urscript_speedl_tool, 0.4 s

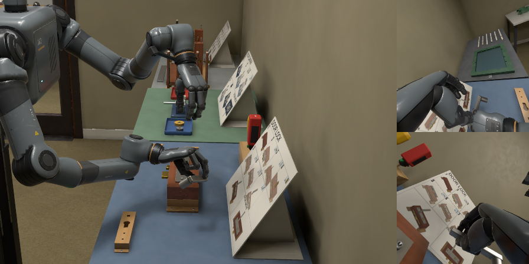R 26 689 1387, 64 72 -28, 75 -66 5, 8, tips 17 34 123, 25 58 124, 6 57 124, -14 42 56. L -23 481 1380, -11 99 -2, -56 -4 83, 40, tips 17 -19 124, 26 -75 125, 6 -75 125, -13 -40 67. Base. Camera 826, 1 37 93, 100 -3 0

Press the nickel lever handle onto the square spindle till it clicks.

speedl(in_tool([0.022, 0.057, -0.063, -0.53, -0.48, -0.04]), a=5) # right
rq_move(255) # right
set_thumb([0.000, 0.000, 0.000]) # right
set_index([0.000, 0.000, 0.000]) # right
set_middle([0.000, 0.000, 0.000]) # right
set_ring([0.000, 0.000, 0.000]) # right
speedl(in_tool([0.000, 0.000, 0.000, 0.00, 0.00, 0.00]), a=5) # left
rq_move(148) # left
set_thumb([0.000, 0.000, 0.000]) # left
set_index([0.000, 0.000, 0.000]) # left
set_middle([0.000, 0.000, 0.000]) # left
set_ring([0.000, 0.000, 0.000]) # left
set_base([0.000, 0.000, 0.000])
